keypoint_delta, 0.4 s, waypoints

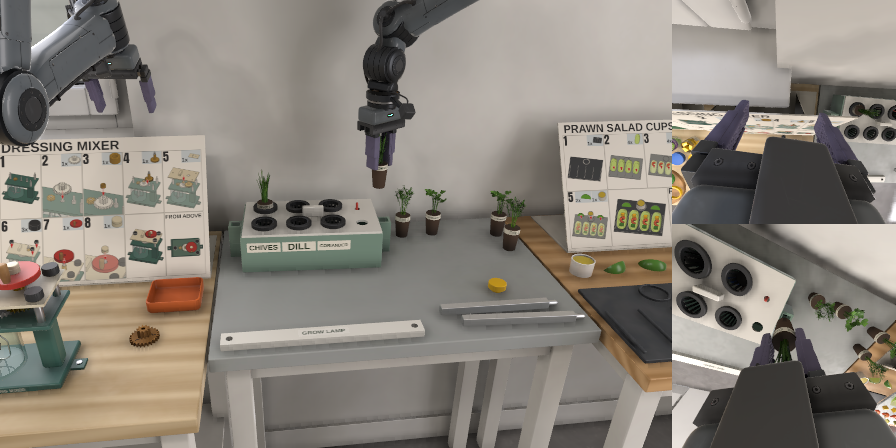R 99 408 1126, 0 100 0, 77 0 64, 32. L -429 285 1112, 0 94 34, 100 0 0, 94. Base. Camera 617, 0 45 89, 100 -1 0

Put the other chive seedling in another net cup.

R359506454502500503495501497 B500500500
